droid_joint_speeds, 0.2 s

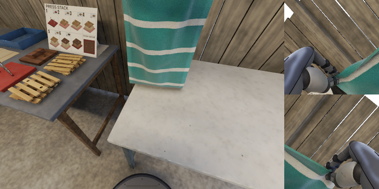R joints 114 42 -63 110 51 -90 55, 558 -168 477, 64 -3 -77, 77 4 64, 0, tips 11 37 125, 24 47 125, 7 54 127, -10 43 56, -22 42 51. L joints 116 27 -69 101 49 -86 59, 577 48 473, 64 -3 -77, -76 14 -64, 0, tips 15 -37 125, 22 -51 126, 9 -53 127, -13 -47 121, -28 -49 109. Torso joints 558. Base. Head 0 49. Camera 128 0 487, 66 0 -75, 0 -100 0

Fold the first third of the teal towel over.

[0.10, -0.14, 0.06, -0.19, -0.09, 0.13, -0.13, 1.00, 0.000, 0.000, 0.000, 0.000, 0.000, 0.000, 0.000, 0.000, 0.000, 0.000, 0.000, 0.000, 0.000, 0.000, 0.000, 0.15, 0.03, 0.07, -0.06, -0.09, -0.03, -0.08, 1.00, 0.000, 0.000, 0.000, 0.000, 0.000, 0.000, 0.000, 0.000, 0.000, 0.000, 0.000, 0.000, 0.000, 0.000, 0.000, 0.000, 0.000, 0.000, 0.00, 0.00, 0.00]
